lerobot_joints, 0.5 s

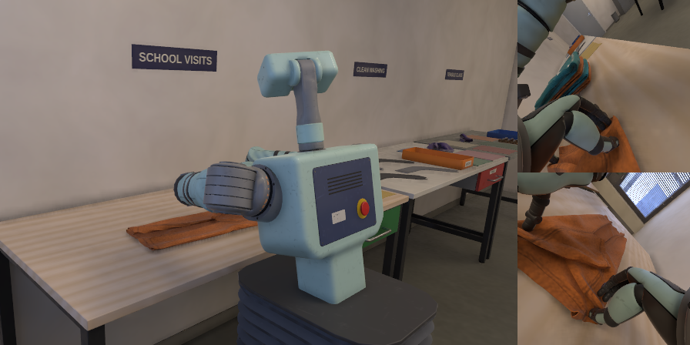R joints 71 58 -55 66 137 -82 -45, 606 -247 815, 0 1 -100, 12 99 1, 21, tips 13 23 105, 17 57 105, 3 57 105. L joints 91 3 -70 67 89 -62 16, 451 -242 815, 0 0 -100, -15 99 0, 20, tips 12 -21 105, 18 -54 106, 4 -55 106. Torso joints 164. Base. Camera -558 827 1336, 68 -69 -24, -71 -71 5
{"right_j1.pos": 71.4, "right_j2.pos": 57.7, "right_j3.pos": -54.9, "right_j4.pos": 66.3, "right_j5.pos": 137.2, "right_j6.pos": -82.5, "right_j7.pos": -45.2, "right_grip.pos": 27, "right_thumb_x.pos": 12.6, "right_thumb_y.pos": 22.7, "right_thumb_z.pos": 104.6, "right_index_x.pos": 17.4, "right_index_y.pos": 56.6, "right_index_z.pos": 104.8, "right_middle_x.pos": 3.4, "right_middle_y.pos": 56.8, "right_middle_z.pos": 104.7, "left_j1.pos": 90.7, "left_j2.pos": 2.7, "left_j3.pos": -69.6, "left_j4.pos": 67.3, "left_j5.pos": 89.3, "left_j6.pos": -62.0, "left_j7.pos": 16.0, "left_grip.pos": 25, "left_thumb_x.pos": 12.3, "left_thumb_y.pos": -21.5, "left_thumb_z.pos": 104.7, "left_index_x.pos": 17.8, "left_index_y.pos": -53.6, "left_index_z.pos": 105.9, "left_middle_x.pos": 3.5, "left_middle_y.pos": -55.3, "left_middle_z.pos": 105.6, "t1.pos": 164.3, "forward.pos": 0.0, "left.pos": 0.0, "turn_left.pos": 0.0}

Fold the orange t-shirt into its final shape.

{"right_j1.pos": 71.7, "right_j2.pos": 57.1, "right_j3.pos": -55.2, "right_j4.pos": 66.2, "right_j5.pos": 136.6, "right_j6.pos": -82.3, "right_j7.pos": -44.8, "right_grip.pos": 8, "right_thumb_x.pos": 12.6, "right_thumb_y.pos": 31.2, "right_thumb_z.pos": 104.7, "right_index_x.pos": 17.3, "right_index_y.pos": 48.6, "right_index_z.pos": 105.3, "right_middle_x.pos": 3.4, "right_middle_y.pos": 48.1, "right_middle_z.pos": 105.4, "left_j1.pos": 90.2, "left_j2.pos": 3.6, "left_j3.pos": -69.7, "left_j4.pos": 68.6, "left_j5.pos": 89.0, "left_j6.pos": -61.9, "left_j7.pos": 16.2, "left_grip.pos": 0, "left_thumb_x.pos": 12.3, "left_thumb_y.pos": -31.2, "left_thumb_z.pos": 104.5, "left_index_x.pos": 17.9, "left_index_y.pos": -39.9, "left_index_z.pos": 104.7, "left_middle_x.pos": 3.6, "left_middle_y.pos": -44.6, "left_middle_z.pos": 105.3, "t1.pos": 163.9, "forward.pos": 0.0, "left.pos": 0.0, "turn_left.pos": 0.0}
